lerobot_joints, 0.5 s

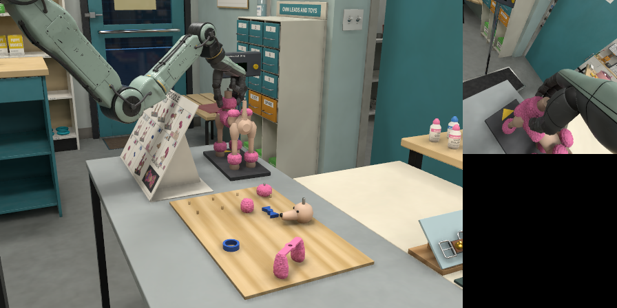R joints -26 32 95 -1 -90 1, 674 309 991, 0 0 -100, 91 41 0, 49, tips 19 21 149, 31 89 150, 8 89 150, -13 51 67. Torso joints 653. Camera 206 -1209 1327, 29 90 -32, 95 -30 0
{"j1.pos": -26.2, "j2.pos": 32.4, "j3.pos": 94.6, "j4.pos": -1.1, "j5.pos": -89.9, "j6.pos": 1.5, "grip.pos": 42, "thumb_x.pos": 19.2, "thumb_y.pos": 21.3, "thumb_z.pos": 148.6, "index_x.pos": 30.8, "index_y.pos": 89.2, "index_z.pos": 150.2, "middle_x.pos": 7.9, "middle_y.pos": 89.1, "middle_z.pos": 149.8, "ring_x.pos": -13.4, "ring_y.pos": 50.9, "ring_z.pos": 67.4, "t1.pos": 652.8}

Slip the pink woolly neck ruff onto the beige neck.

{"j1.pos": -26.2, "j2.pos": 32.4, "j3.pos": 94.6, "j4.pos": -1.1, "j5.pos": -89.9, "j6.pos": 1.5, "grip.pos": 44, "thumb_x.pos": 19.1, "thumb_y.pos": 20.3, "thumb_z.pos": 148.6, "index_x.pos": 30.8, "index_y.pos": 90.2, "index_z.pos": 150.2, "middle_x.pos": 7.9, "middle_y.pos": 90.2, "middle_z.pos": 149.9, "ring_x.pos": -13.4, "ring_y.pos": 50.9, "ring_z.pos": 67.4, "t1.pos": 652.8}
